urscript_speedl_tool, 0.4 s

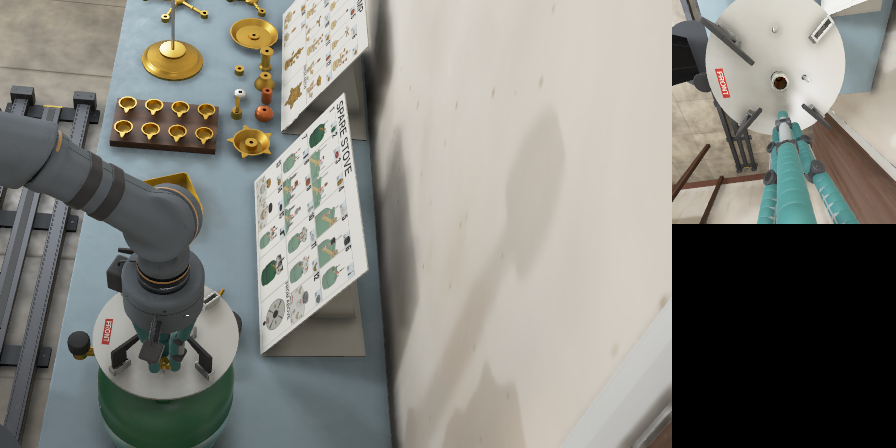R -80 1094 660, 1 100 0, 76 -1 65, 16. Camera 1391, 11 76 65, 99 -15 0

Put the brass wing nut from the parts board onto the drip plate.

speedl(in_tool([0.000, 0.000, 0.026, 0.00, 0.00, -0.34]), a=5)
rq_move(237)
